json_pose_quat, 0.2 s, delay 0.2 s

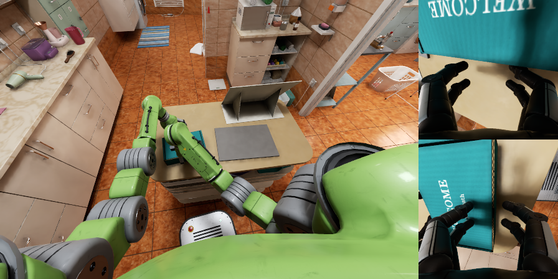R 464 25 940, 19 0 -98, -98 0 -19, 49, tips 19 -33 147, 18 33 147, -18 32 147, -18 -36 147. L 641 39 912, -1 -34 -94, 1 94 -35, 70, tips 18 43 146, 18 -43 146, -18 -42 147, -18 43 147. Base. Head -14 57. Camera 101 -17 1609, 53 -13 -84, -24 -97 0
{"right": {"position": [0.464, 0.025, 0.940], "rotation": [0.065, -0.704, 0.704, -0.066], "gripper": 0.049, "thumb": [0.019, -0.033, 0.147], "index": [0.018, 0.033, 0.147], "middle": [-0.018, 0.032, 0.147], "ring": [-0.018, -0.036, 0.147]}, "left": {"position": [0.641, 0.039, 0.912], "rotation": [0.002, -0.007, -0.985, 0.175], "gripper": 0.070, "thumb": [0.018, 0.043, 0.146], "index": [0.018, -0.043, 0.146], "middle": [-0.018, -0.042, 0.147], "ring": [-0.018, 0.043, 0.147]}, "base": [0.000, 0.000, 0.000], "head": [-0.245, 0.993]}

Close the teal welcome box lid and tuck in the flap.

{"right": {"position": [0.466, 0.025, 0.936], "rotation": [0.068, -0.704, 0.704, -0.064], "thumb": [0.019, -0.032, 0.147], "middle": [-0.018, 0.032, 0.146], "ring": [-0.018, -0.033, 0.147]}, "left": {"position": [0.642, 0.039, 0.910], "rotation": [0.003, -0.007, -0.985, 0.175], "index": [0.018, -0.043, 0.147], "middle": [-0.018, -0.043, 0.147]}}
